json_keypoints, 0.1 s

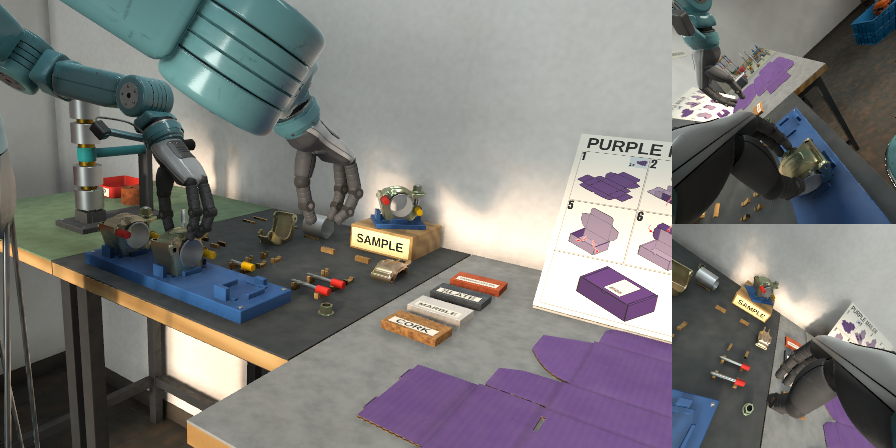R 518 -123 146, 0 0 -100, 100 0 0, 24, tips 15 28 124, 21 67 126, 4 67 125. L 385 75 91, -3 -2 -100, -37 93 -1, 43, tips 14 -17 124, 24 -74 126, 6 -74 125. Base. Camera 80 -761 335, 57 78 -25, 82 -57 6
{"right": {"points": [517.7, -123.0, 266.2, 495.6, -122.5, 146.3, 539.7, -122.6, 146.2], "thumb": [15.4, 27.6, 124.4], "index": [21.3, 66.6, 125.5], "middle": [3.7, 66.6, 125.3]}, "left": {"points": [388.2, 77.6, 210.7, 373.3, 104.2, 90.5, 396.7, 46.0, 91.1], "thumb": [14.5, -16.5, 124.5], "index": [23.7, -74.1, 125.7], "middle": [6.1, -74.3, 125.2]}, "base": [0.0, 0.0, 0.000]}

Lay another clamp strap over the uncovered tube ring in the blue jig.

{"right": {"points": [517.7, -123.0, 266.3, 494.8, -122.5, 146.3, 540.3, -122.6, 146.3], "thumb": [15.6, 27.0, 124.4], "index": [21.3, 67.0, 125.5], "middle": [3.7, 67.0, 125.3]}, "left": {"points": [388.2, 77.7, 211.1, 372.7, 105.6, 90.8, 397.2, 44.7, 91.4], "thumb": [14.5, -15.5, 124.5], "index": [23.7, -77.1, 125.7], "middle": [6.1, -77.3, 125.2]}, "base": [0.2, -0.1, 0.000]}
